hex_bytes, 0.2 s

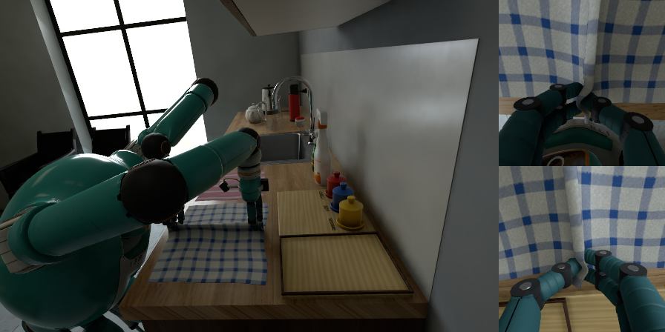R -29 417 626, 0 100 0, 11 0 99, 0, tips 0 -8 146, 12 4 147, -12 4 147. L -258 413 651, 0 100 1, -9 1 -100, 0, tips 0 7 145, 12 -7 147, -12 -5 146. Base. Camera 456, -4 37 93, 99 11 0

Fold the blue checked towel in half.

7F983F76C80C7F0800FFF8008008008008008008008008008107C776D7F882E7FEFFF800800800800800800800800800800800800
